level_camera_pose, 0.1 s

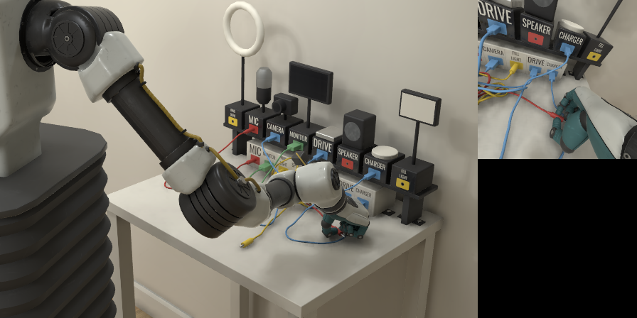R 220 814 1425, -13 95 27, 90 0 44, 0, tips 18 36 105, 19 56 107, 6 43 73, -10 40 65, -21 40 58. Base. Camera 809, 0 41 91, 100 -1 0
R555703606487595527590500544000t500500500i500500500m500500500r500500500l500500500 B500500500

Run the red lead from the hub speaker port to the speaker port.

R555704606487595527590500544001t502512494i502488493m500500497r500500497l501500498
